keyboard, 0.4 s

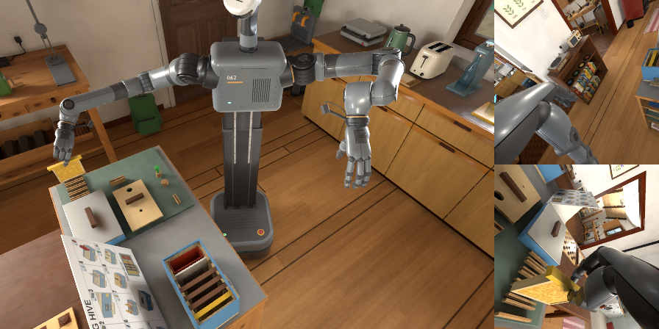R -753 927 870, -39 86 -33, 35 -19 -92, 2, tips 16 33 124, 25 59 125, 6 44 68, -13 40 60. L 320 644 599, 0 100 0, -9 0 100, 96, tips 17 13 122, 29 -106 123, 6 -107 125, -18 -107 121. Base. Camera 1088, 3 73 69, 100 -3 0

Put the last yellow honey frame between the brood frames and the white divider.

R> d72 r21 s52 i1 x2 middle 0 0 -2 ring 0 1 -3
